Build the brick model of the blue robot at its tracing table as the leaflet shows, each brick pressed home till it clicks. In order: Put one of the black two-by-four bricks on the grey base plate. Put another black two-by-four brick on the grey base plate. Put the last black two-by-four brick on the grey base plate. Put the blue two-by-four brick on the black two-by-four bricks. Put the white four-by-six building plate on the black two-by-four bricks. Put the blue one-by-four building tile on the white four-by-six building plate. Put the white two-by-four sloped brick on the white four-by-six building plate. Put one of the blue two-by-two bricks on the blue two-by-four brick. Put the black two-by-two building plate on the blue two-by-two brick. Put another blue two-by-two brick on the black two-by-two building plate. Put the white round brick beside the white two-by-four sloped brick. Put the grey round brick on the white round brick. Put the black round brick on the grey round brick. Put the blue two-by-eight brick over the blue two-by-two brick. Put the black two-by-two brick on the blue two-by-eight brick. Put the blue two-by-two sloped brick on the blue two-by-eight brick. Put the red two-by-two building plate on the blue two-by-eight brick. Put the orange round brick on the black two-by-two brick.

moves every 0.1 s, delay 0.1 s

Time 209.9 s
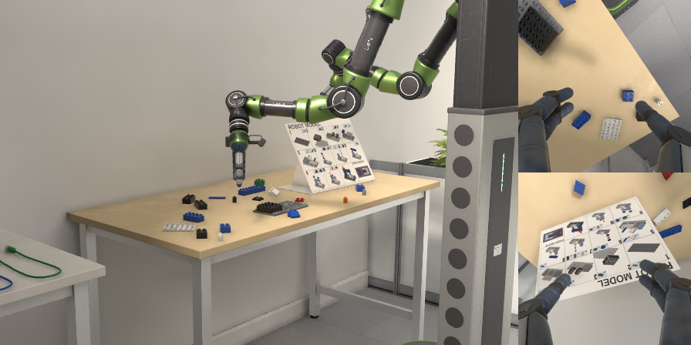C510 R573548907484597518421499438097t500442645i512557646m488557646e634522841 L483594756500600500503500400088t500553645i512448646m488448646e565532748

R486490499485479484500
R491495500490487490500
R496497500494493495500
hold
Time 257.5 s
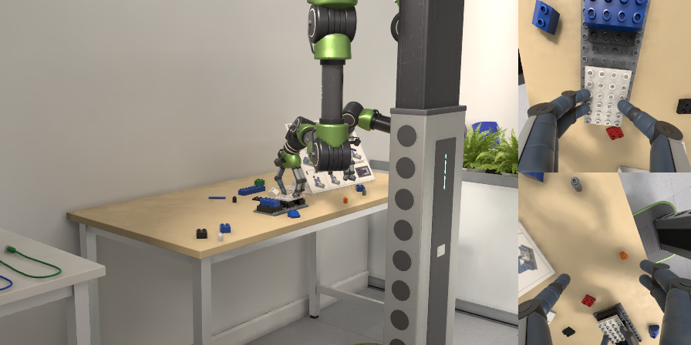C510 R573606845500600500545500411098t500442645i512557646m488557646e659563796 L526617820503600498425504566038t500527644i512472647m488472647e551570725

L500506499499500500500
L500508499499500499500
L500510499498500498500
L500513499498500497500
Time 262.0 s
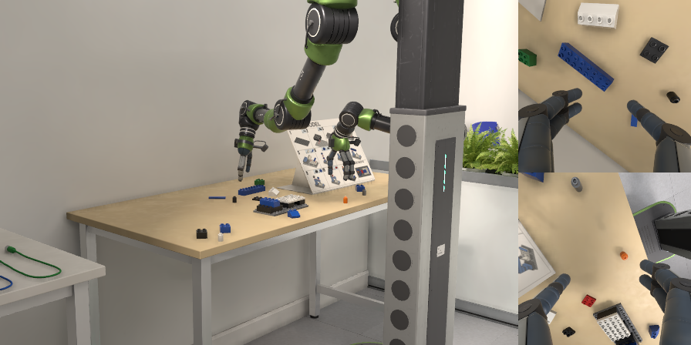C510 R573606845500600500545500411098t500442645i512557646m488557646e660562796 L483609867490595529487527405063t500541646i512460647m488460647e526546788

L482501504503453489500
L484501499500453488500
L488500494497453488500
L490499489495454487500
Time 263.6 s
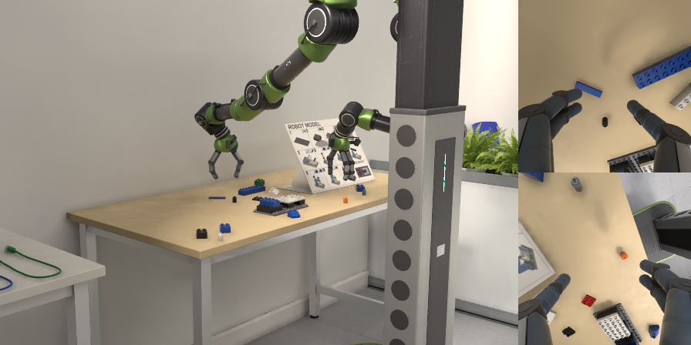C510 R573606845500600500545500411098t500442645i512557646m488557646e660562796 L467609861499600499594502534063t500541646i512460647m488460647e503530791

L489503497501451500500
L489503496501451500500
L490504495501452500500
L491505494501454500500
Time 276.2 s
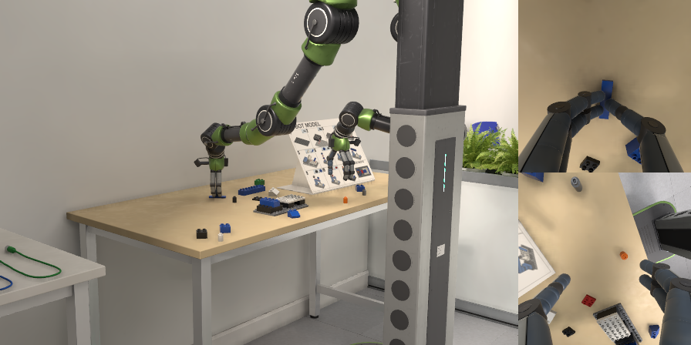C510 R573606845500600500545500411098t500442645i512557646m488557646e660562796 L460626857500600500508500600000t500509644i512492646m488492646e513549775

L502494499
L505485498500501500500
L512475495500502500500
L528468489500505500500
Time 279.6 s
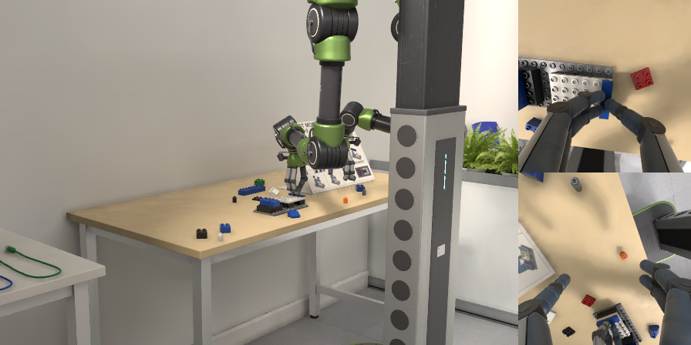C510 R573606845500600500545500411098t500442645i512557646m488557646e659562796 L533618827497600497566504575000t500509644i512492646m488492646e549570734

hold
L500505499
L500502499
hold
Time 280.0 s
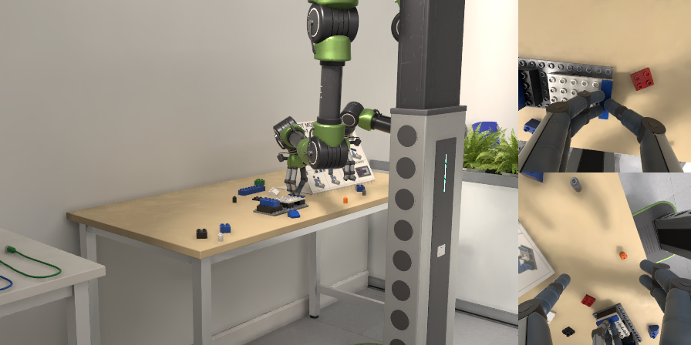C510 R573606845500600500545500411098t500442645i512557646m488557646e659562796 L533618827497600497566504575000t500508644i512491646m488491646e549570734

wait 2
L500500499i500508497m500508497
L500497499t500501499i500499499m500499499
L500495499t500519502i500481501m500481501
L500493499t500531502i500473501m500473501
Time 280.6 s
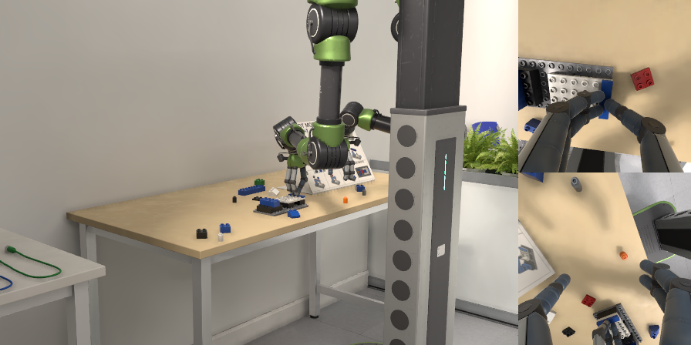C510 R573606845500600500545500411098t500442645i512557646m488557646e659563796 L533618827497600496566505575001t500509643i512491645m488491645e549570734

L501490499t500531502i500472502m500472502
L500486498500499500500i500481500m500481500
L495477494500498500500
R499500498 L487469486500496500500
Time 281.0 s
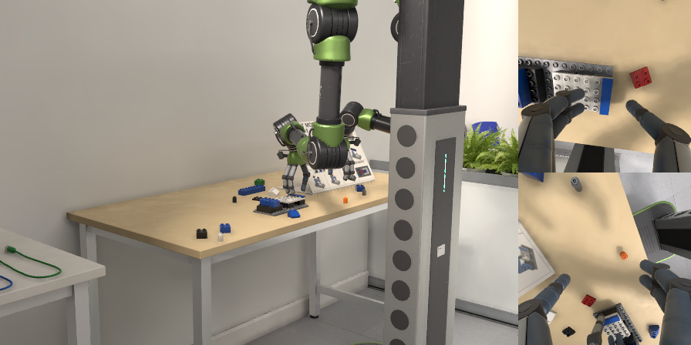C510 R573606845500600500545500411098t500442645i512557646m488557646e659563796 L532614827497600497565505576063t500541646i512461647m488461647e549570734

R488500491500498500500 L471468470500492499500i500498500m500498500
R474500483500496500500 L455472454501488499500
R452501477500497500500 L442481441501484499500
R433503475500501500500 L436488435501481500500
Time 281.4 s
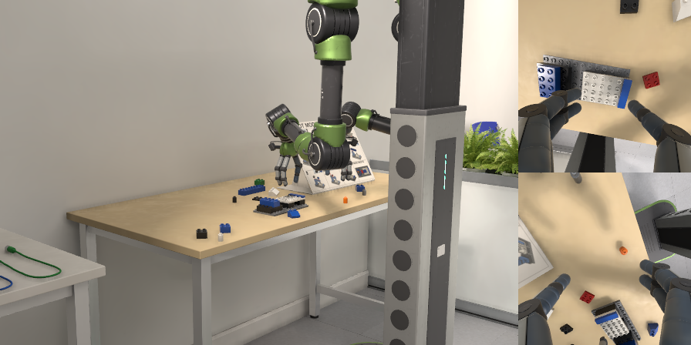C510 R569606843500600500547500412098t500442645i512557646m488557646e658563799 L523606818498600497559503581066t500542646i512459647m488459647e550570731

R418504483500508500500 L434495433501478500500
R411505494500514500500 L434499433500477500500
R412506511500521500500 L435502433500475500500
R416506526500526500500 L435503433500475500500
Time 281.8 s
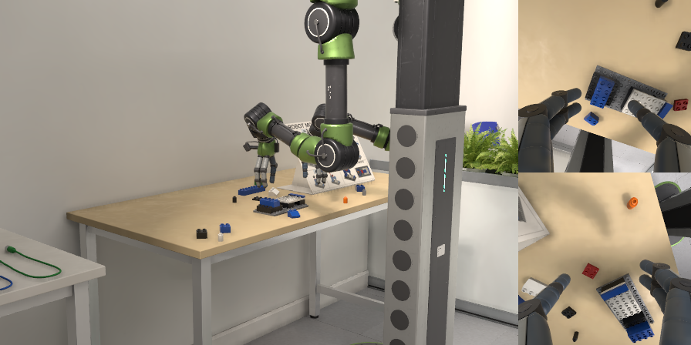C510 R545608839500600500540500408098t500442645i512557646m488557646e639569808 L503604799500600498539501592066t500542646i512459647m488459647e555570725

R426507541500531501500 L436503433501476501500
R436507553500533501500 L438503435501477501500
R449509564500534501500 L448502445500482501500
R460511569501533501500 L460502457500486501500
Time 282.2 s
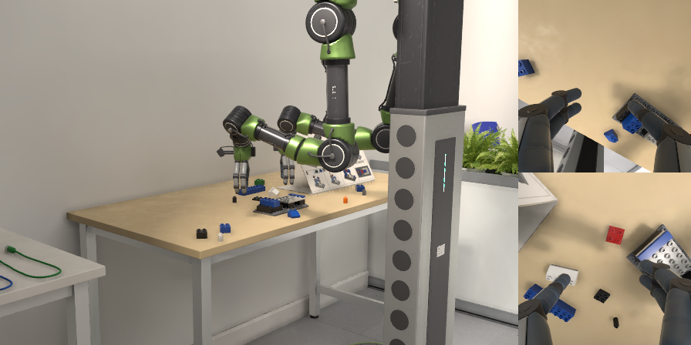C510 R522610851500600500509499400098t500442645i512557646m488557646e609568814 L483605779501600500515500599066t500542646i512459647m488459647e557570727

R474515562501526500500 L475501473
R486516550501519500500
R495513531
R500507516
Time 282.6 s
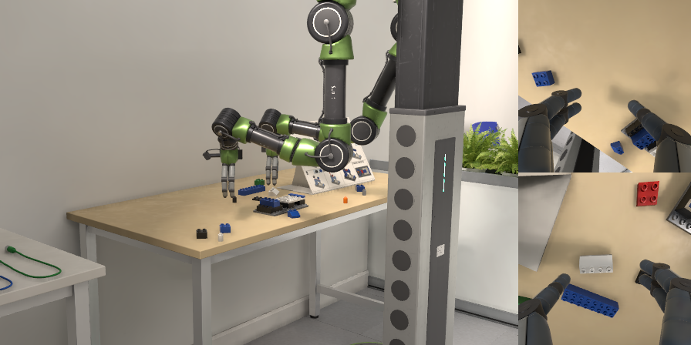C510 R513616871501600500480500402098t500442645i512557646m488557646e590562824 L475606771500600500506500600066t500542646i512459647m488459647e554570729

hold
hold
hold
hold
hold
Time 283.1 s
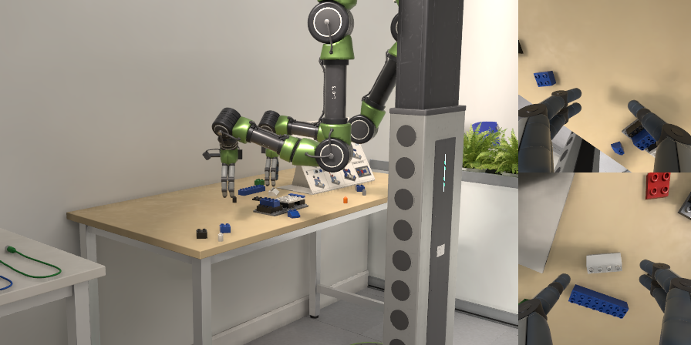C510 R513616872500600500479500402098t500442645i512557646m488557646e590562824 L475606770500600500505500600066t500542646i512459647m488459647e554570729

R501506500t500505500i500495500m500495500
R501512500500500501500t500506500m500494500
R501519500t500506500i500495500
R502522500500501501500t500506500i500494500m500494500
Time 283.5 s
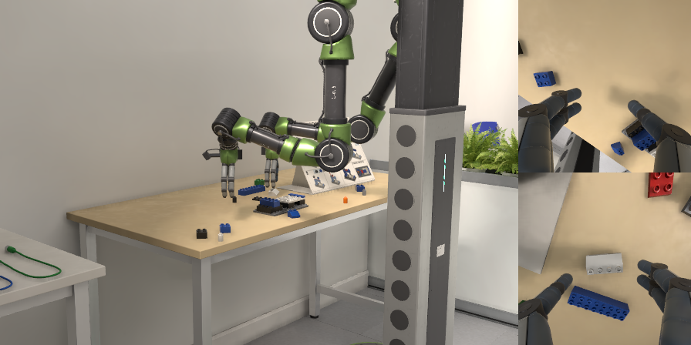C510 R513619872500600500479500402088t500447645i512553646m488552646e590562824 L475606770500600500505500600066t500542646i512459647m488459647e554570729

R501521500t500506500i500494500m500494500
R502518500t500506500i500494500m500494500
R501514500t500506500i500494500m500494500
R501509500t500506500i500495500m500494500
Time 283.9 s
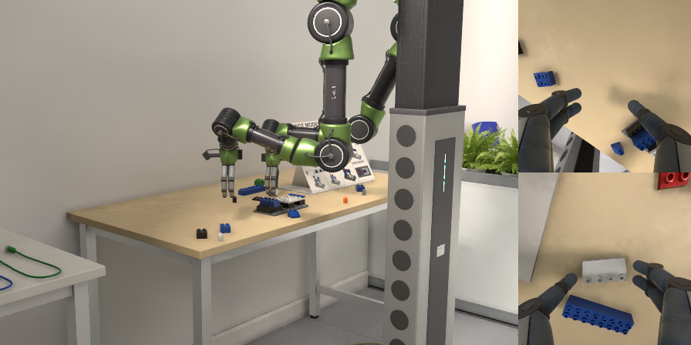C510 R513625872500600500478500402075t500454645i512546646m488546646e590562824 L475606771500600500505500600066t500542646i512459647m488459647e554570729

R501505500t500506500i500495500m500495500
Rt500505500i500495500m500495500
Rt500505500i500495500m500495500
Rt500505500i500495500m500495500
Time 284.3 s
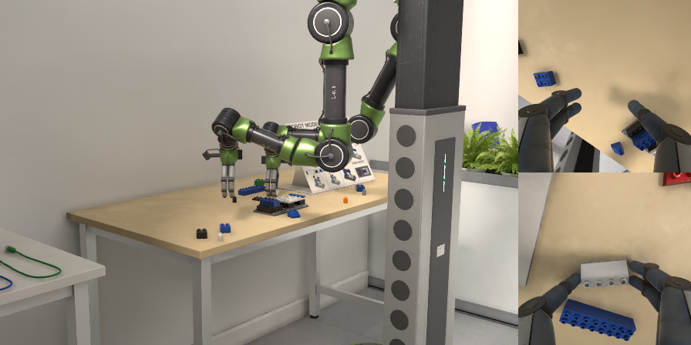C510 R513627872500600500478500402062t500460645i512540646m488540646e590561824 L475606770500600500505500600066t500542646i512459647m488459647e554570729

Rt500505500i500495500m500495500
Rt500501500i500500501m500499500
Rt500511498i500492499m500491499
Rt500523494i500483497m500482497
Rt500532491i500475495m500475495
Rt500530491
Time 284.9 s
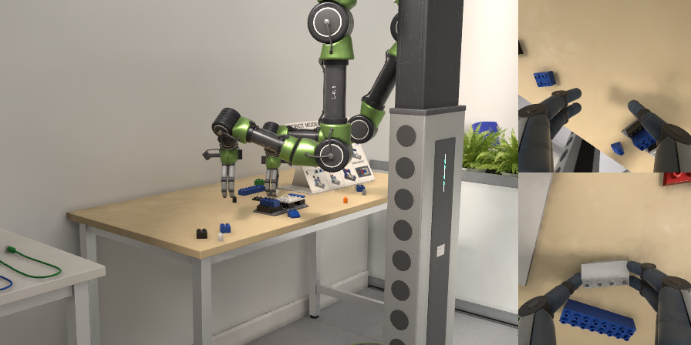C510 R513627872500600500478500402058t500463645i512538646m488538646e590561824 L475606770500600500505500600066t500542646i512459647m488459647e554570729

Rt500530491i500474494m500474494
hold
R501497499
R502487495500498500500
R503474488500495500500
R505465471500486500500
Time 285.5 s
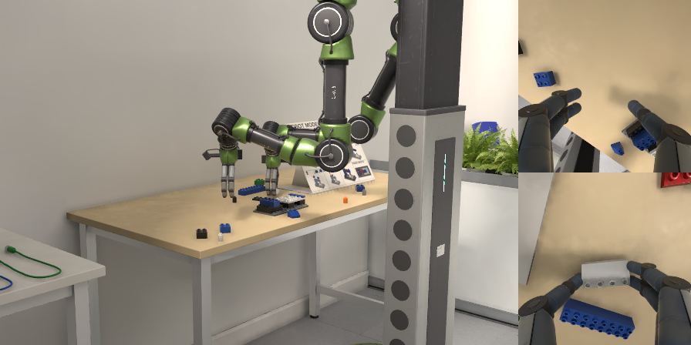C510 R513625872500600500479500402057t500464644i512538646m488538646e590562824 L475606771500600500505500600066t500542646i512459647m488459647e554570729

R507463454500477500500
R509466439500469500500
R511471430500465500500t500524493i500490498m500464492
R512477426499463500500
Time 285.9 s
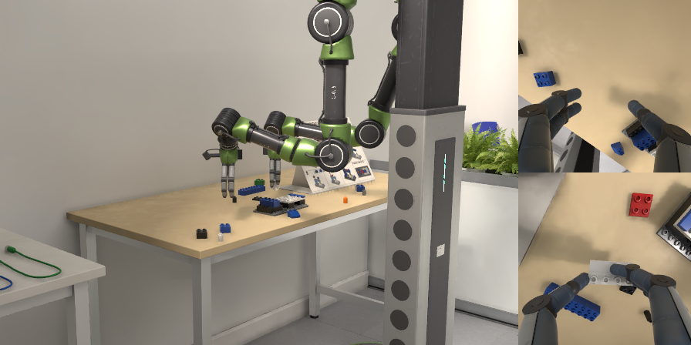C510 R514614858499600500502500400041t500472643i512514641m488545646e597565819 L475606770500600500505500600066t500542646i512459647m488459647e554570729

R512481424499462500500m500459490
R512486425499461499500
R511490426499460499500
R511499428499460499500
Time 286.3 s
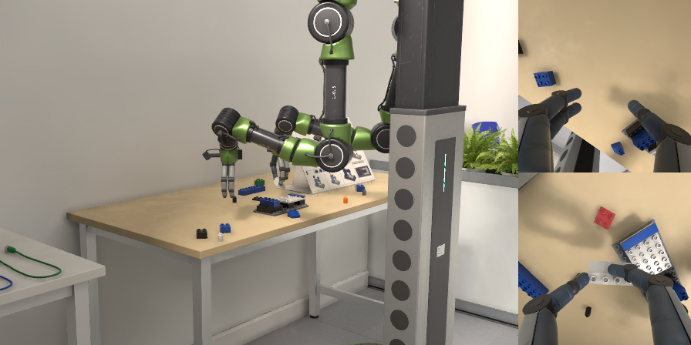C510 R517609835500600500541500409040t500471643i512513641m488544647e608568812 L475606770500600500505500600066t500542646i512459647m488459647e554570729

R510509433499462500500
R509520449499471500500
R506527466499482500500
R504522483499491500500
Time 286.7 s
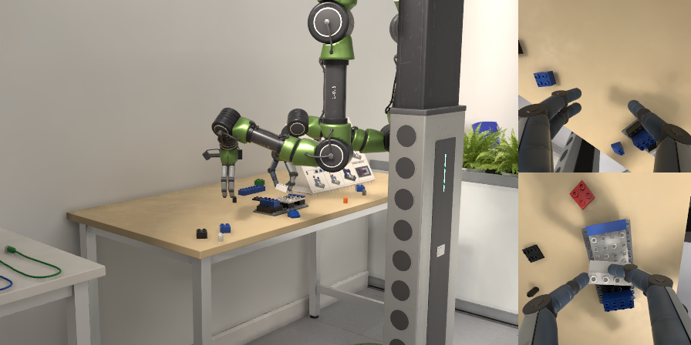C510 R520611816501600500572500430040t500471643i512513641m488544647e617569810 L475606770500600500505500600066t500542646i512459647m488459647e554570729

R502514492
hold
hold
hold
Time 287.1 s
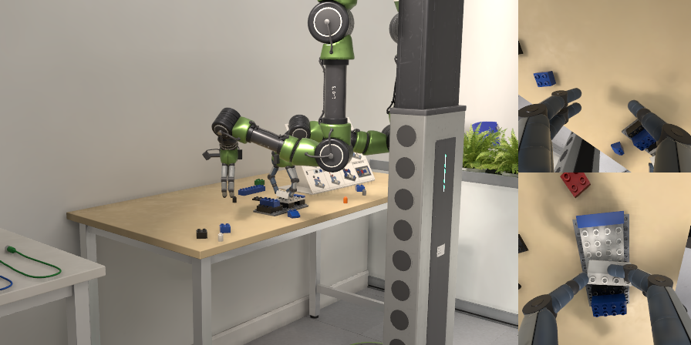C510 R520615813501600500575499434041t500470644i512512640m488543647e618569810 L475606771500600500505500600066t500542646i512459647m488459647e554570729

R500503500500496500500
R499503501501491499500
R498503501501487499500
R497503502502486498500
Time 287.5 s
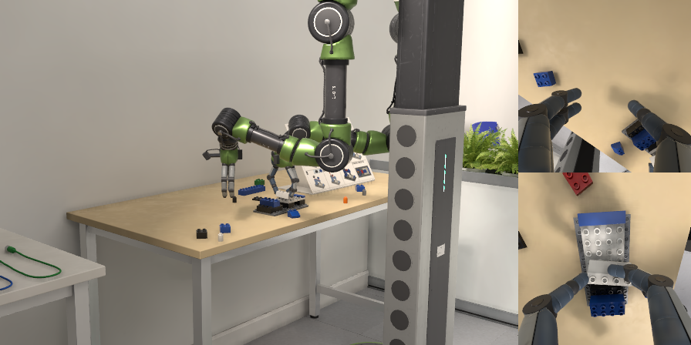C510 R520616813502600500580498440041t500470644i512512640m488543646e618569810 L475606770500600500505500600066t500542646i512459647m488459647e554570729

R497505502501489499500
R499507502
R500507502
hold
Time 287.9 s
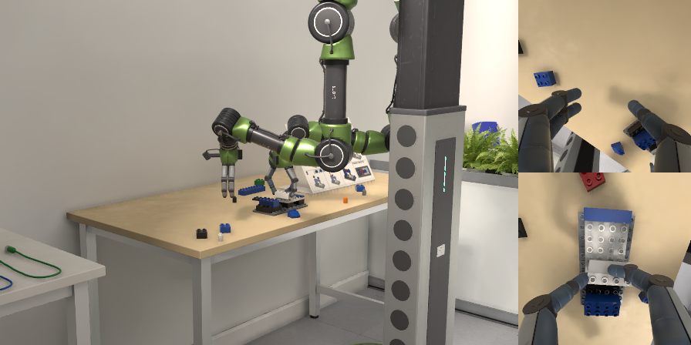C510 R519616813504600501585497447041t500470644i512513640m488543646e617569810 L475606770500600500505500600066t500542646i512459647m488459647e554570729

hold
hold
R500506506503499501500
R498505509505498502500
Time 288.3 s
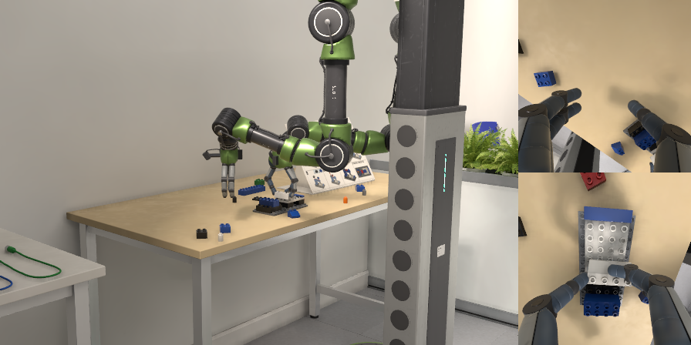C510 R519616813504600501585497448041t500470644i512513640m488543646e617569810 L475606770500600500505500600066t500542646i512459647m488459647e554570729

R498505509
Ri500501503m500462491
hold
hold
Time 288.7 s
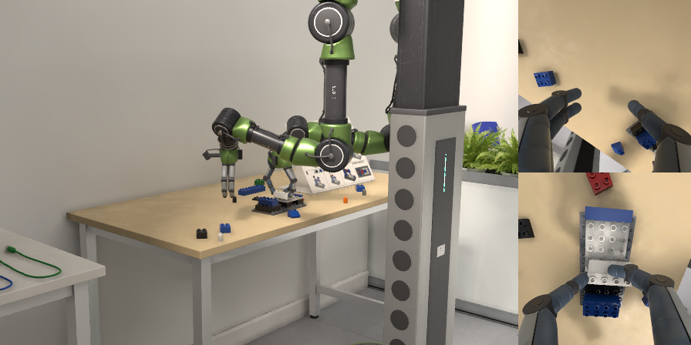C510 R518616815504600504586499449041t500470644i512513640m488543646e617569810 L475606770500600500505500600066t500542646i512459647m488459647e554570729

hold
R500506507501500502500
R499506511 L500500500
R499506511
R500506509501500502500
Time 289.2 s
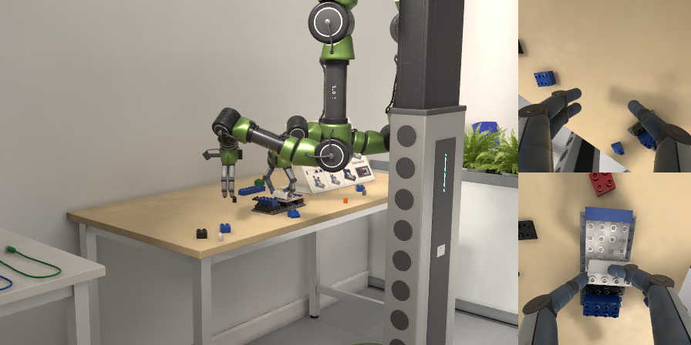C510 R517616816503600505586500449041t500470644i512513640m488543646e617569810 L475606770500600500505500600066t500542646i512459647m488459647e554570729

hold
hold
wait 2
R500506507
R498507511
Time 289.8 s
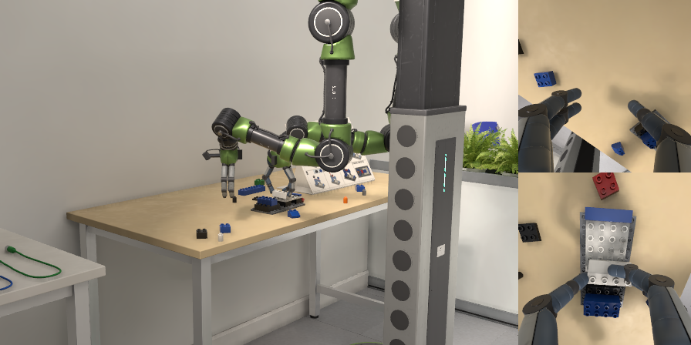C510 R517616817502600505586500449041t500470644i512513640m488543646e617569810 L475606770500600500505500600066t500542646i512459647m488459647e554570729

R498507511
R499508508
R501509505
R502510504
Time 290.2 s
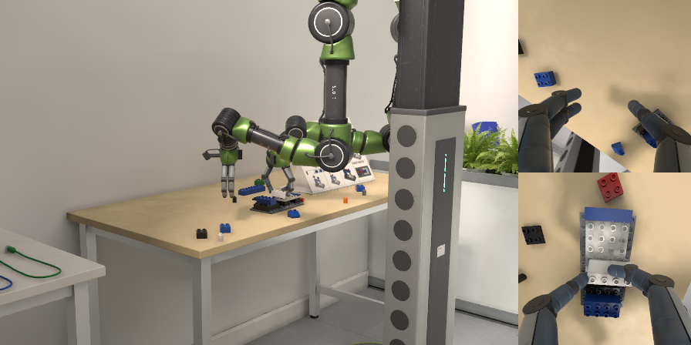C510 R516616819502600505586500449041t500470644i512512640m488543646e616569810 L475606770500600500505500600066t500542646i512459647m488459647e554570729

R502513503500499502500
R502515503t500527491i500502503m500467494
R502518503499500501500
R503521503498500500500
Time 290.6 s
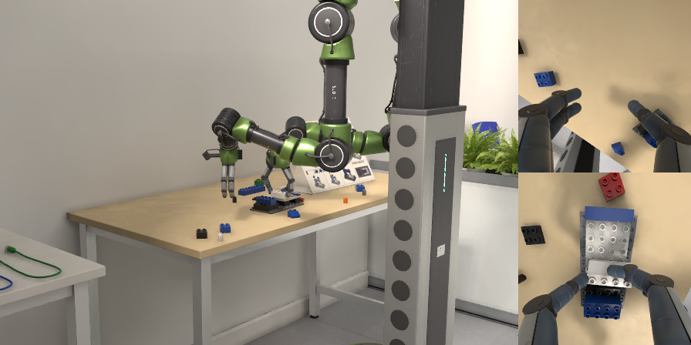C510 R516617819502600505586501450041t500470644i512512639m488543646e616569810 L475606770500600500505500600066t500542646i512459647m488459647e554570729

R503524503497500499500
R503526503
R503526503498501499500
R504525502499501499500
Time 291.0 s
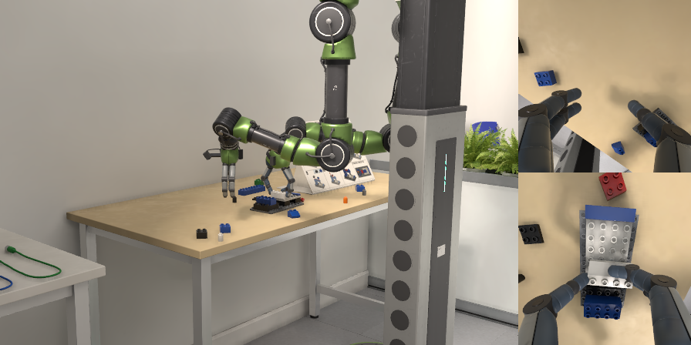C510 R516617820502600502587499450040t500471644i512513637m488544646e615569810 L475605770500600500506500600066t500542646i512459647m488459647e554570729

R503519502502501500500
R503514501504500501500
R503512501
R503512501503500501500
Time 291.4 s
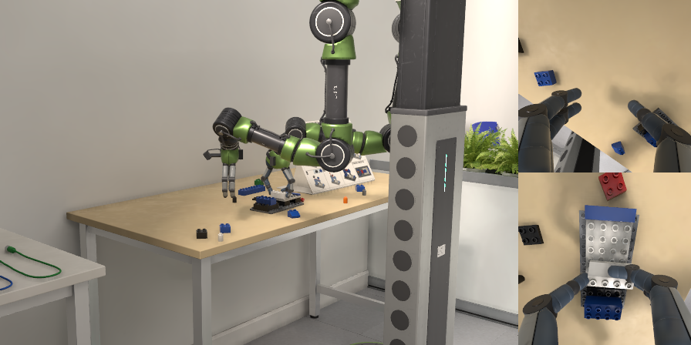C510 R516618820502600503586500449040t500471644i512513637m488544646e615569810 L475606770500600500505500600066t500542646i512459647m488459647e554570729

hold
hold
hold
hold
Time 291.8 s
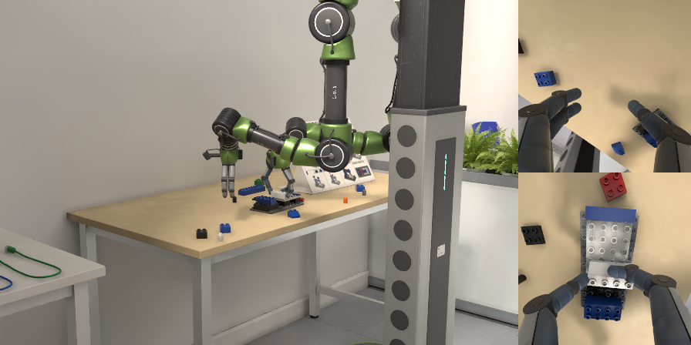C510 R516617820501600505586501450040t500471644i512512637m488544646e616569810 L475606770500600500505500600066t500542646i512459647m488459647e554570729

R503508502
R503503501
R503502502
hold
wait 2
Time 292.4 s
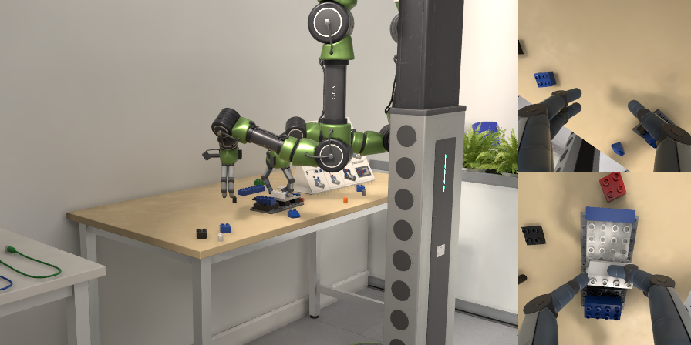C510 R516617820502600505586501450040t500471644i512512639m488544646e616569810 L474606770500600500505500600066t500542646i512459647m488459647e554570729

hold
R501505506503499500500
R500505510504498498500
R500505510i500501502m500464493
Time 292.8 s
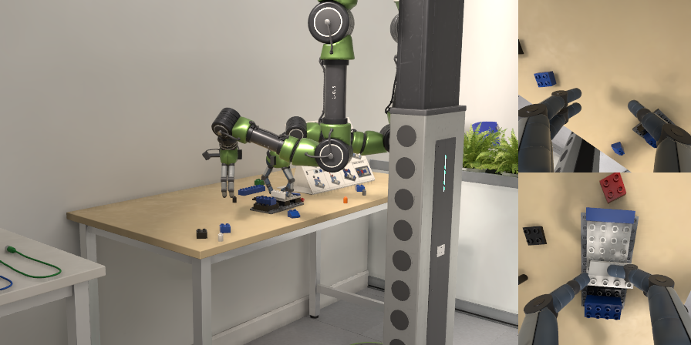C510 R516617820502600506587502450040t500472644i512512639m488545647e616569810 L474606770500600500505500600066t500542646i512459647m488459647e554570729

R500505508503499499500
hold
hold
hold
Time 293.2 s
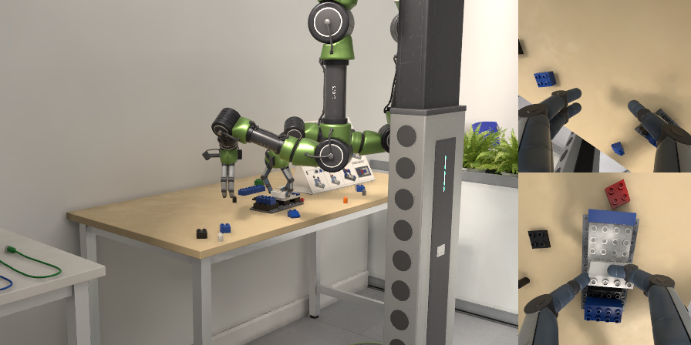C510 R516617822504600508587501451040t500472644i512512639m488545647e615569810 L474606770500600500505500600066t500542646i512459647m488459647e554570729

hold
R501505506501500501500
R500505509502500501500
R500505510
hold
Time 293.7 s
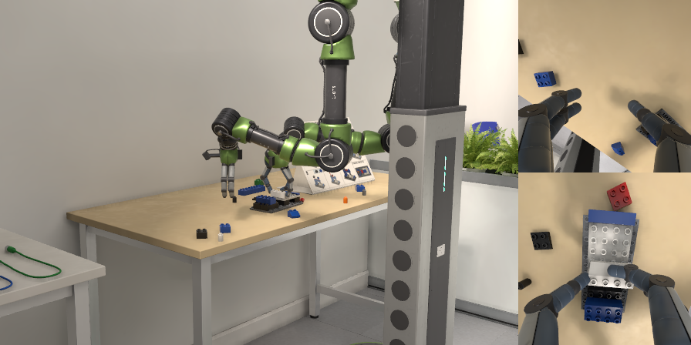C510 R515617824504599510587501451040t500472644i512512639m488545647e614569810 L475606770500600500505500600066t500542646i512459647m488459647e554570729

hold
R502505503
Rt500524491i500499502
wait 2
R501505506501499500500
R500505509
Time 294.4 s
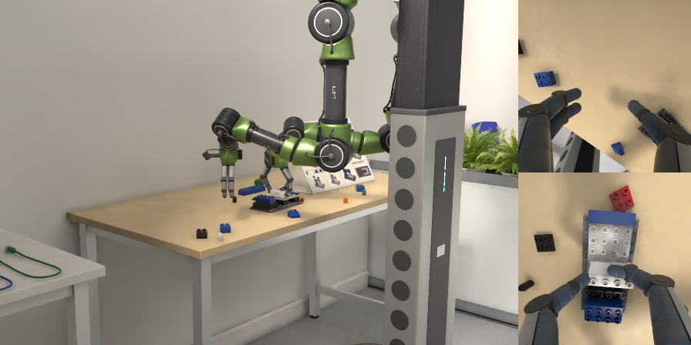C510 R515617824504599510587502451040t500472644i512512639m488545647e614569810 L474606770500600500505500600066t500542646i512459647m488459647e554570729

R500505510
hold
hold
hold
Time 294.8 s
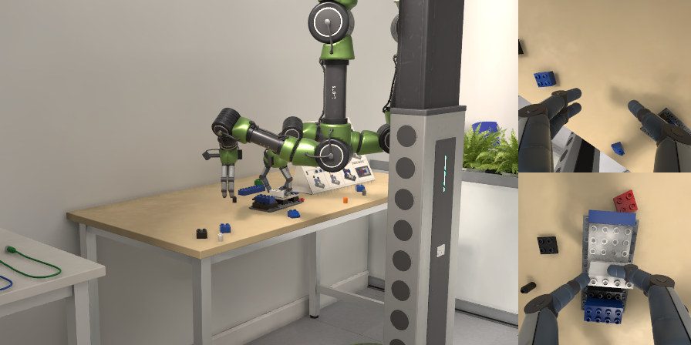C510 R515617826505599510588501452040t500472644i512512639m488545647e614569811 L474606770500600500505500600066t500542646i512459647m488459647e554570729

hold
R501505506
R501505509502500500500
R501505509
R501505507
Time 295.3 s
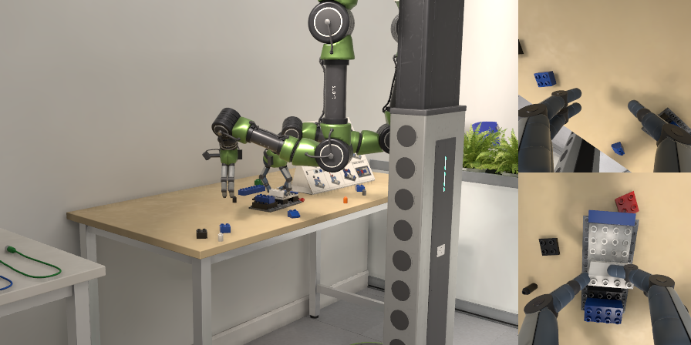C510 R514617827505599511588501452040t500472644i512512639m488545647e613569811 L475606770500600500505500600066t500542646i512459647m488459647e554570729

R501506506
R501507505
R501507503
R501507502
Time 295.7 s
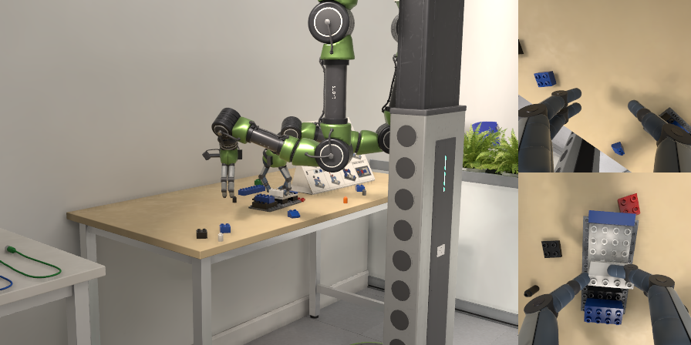C510 R514617828505599511588501452040t500472644i512512639m488545646e613569811 L475606770500600500505500600066t500542646i512459647m488459647e554570729

R501507501
R502507501
R502507500
R503507500t500524492i500498501
R504507501
hold
R504507502
R504507503
R503507503
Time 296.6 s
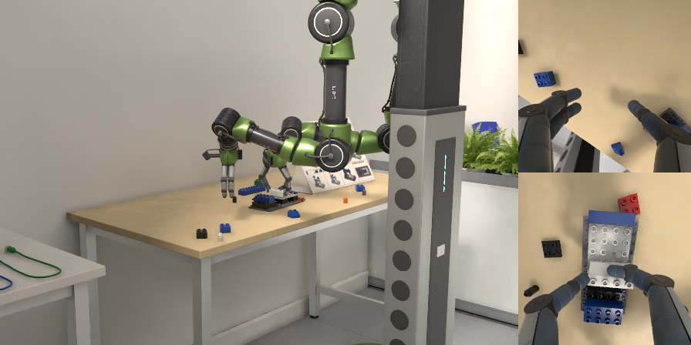C510 R514617828505599511588501452040t500471644i512512639m488545646e613569811 L474606770500600500505500600066t500542646i512459647m488459647e554570729

R502507504501500501500
R502507503
R502508502
R502511502
R502514502500500500500
R503517502499500500500t500525491i500502504m500465494
R503520502498501500500
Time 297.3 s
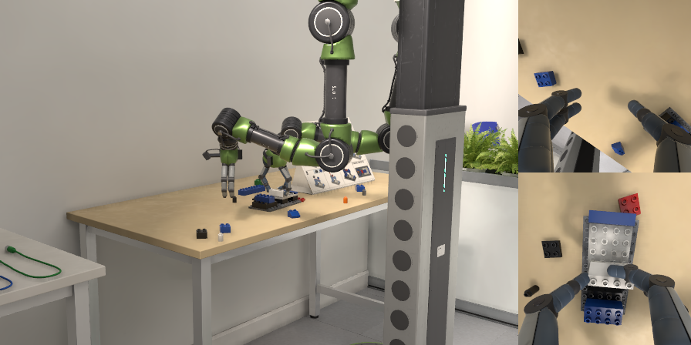C510 R514617828505599511588501453040t500471644i512512638m488545646e612569811 L475606770500600500505500600066t500542646i512459647m488459647e554570729

R503523502497501499500 L500500501
R503526502
R503526502
hold
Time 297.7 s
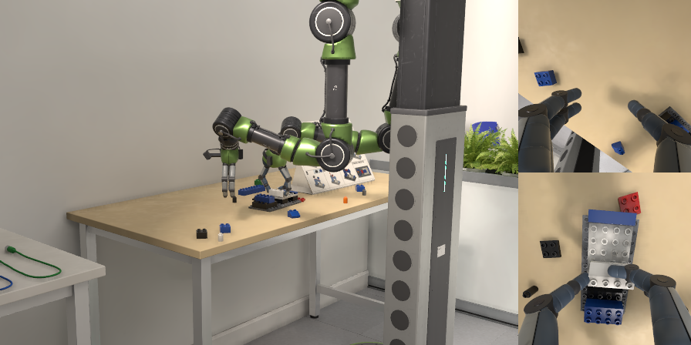C510 R514618829506599509588499452040t500472644i512513637m488545646e611569811 L475605770500600500506500600066t500542646i512459647m488459647e554570729

R504520501501500500500
R504514501503500501500
R503513501504500502500
R503513501
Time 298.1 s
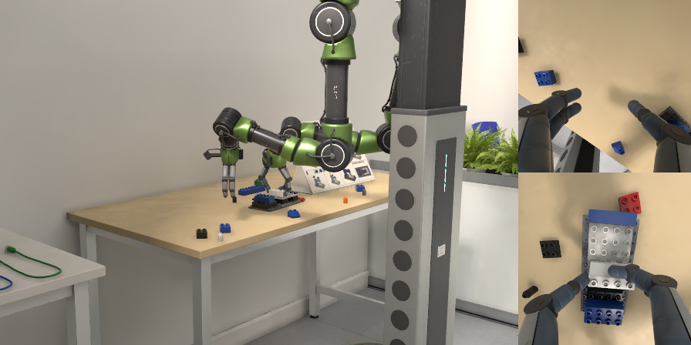C510 R514618829506599509588500453040t500472643i512513637m488545646e612569811 L475606770500600500506500600066t500542646i512459647m488459647e554570729

hold
hold
hold
hold
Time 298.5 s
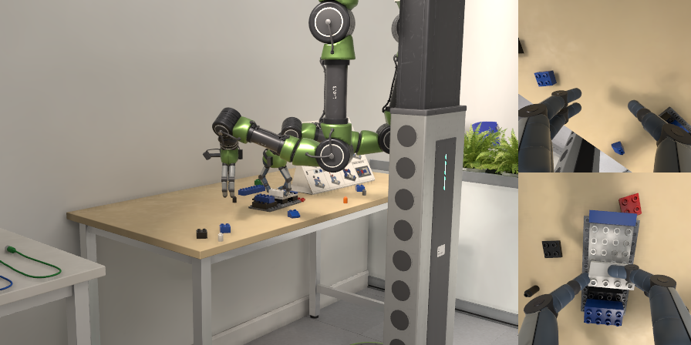C510 R514617828505599512588501453040t500472644i512513638m488545646e613569811 L475605770500600500505500600066t500542646i512459647m488459647e554570729

R503511501
R503508501
R503505501
R503502501
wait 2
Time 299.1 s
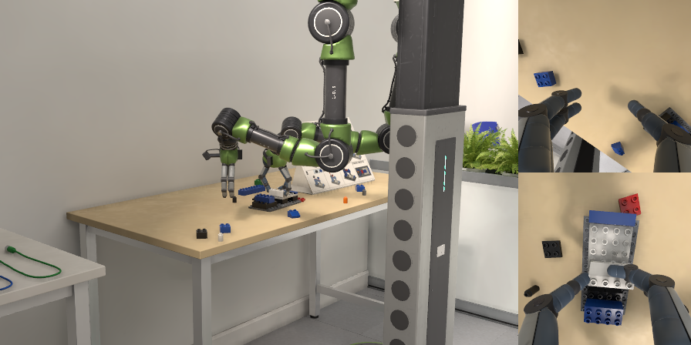C510 R514617828505599512588501453040t500472644i512512639m488545646e613569811 L474606770500600500505500600066t500542646i512459647m488459647e554570729

hold
hold
R501504505501500500500
R500505509502501499500
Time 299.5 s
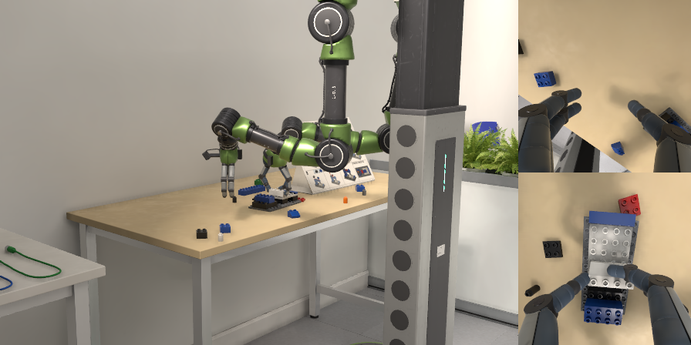C510 R514617828505599512588501453040t500472644i512512639m488545647e613569811 L474606770500600500505500600066t500542646i512459647m488459647e554570729

hold
Ri500501502
hold
R502504503501500501500
